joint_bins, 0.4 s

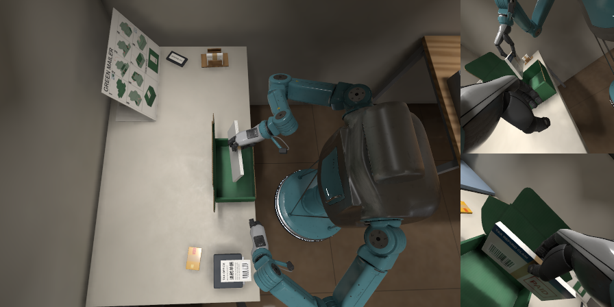R joints 73 29 -50 128 30 -105 58, 521 -108 220, 27 3 -96, 96 10 27, 7, tips 15 36 124, 21 59 125, 4 59 125. L joints 51 54 -30 110 98 -77 -40, 460 202 128, 3 -15 -99, -17 97 -16, 33, tips 15 -22 124, 21 -71 126, 4 -71 125. Torso joints 239. Base. Camera 590 247 1218, -4 -32 -95, -100 3 3

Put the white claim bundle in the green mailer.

130 101 109 115 107 109 146 0 128 128 128 128 128 128 128 128 128 128 128 128 128 128 128 128 88 128 128 128 128 128 128 128 128 128 128 128 128 128
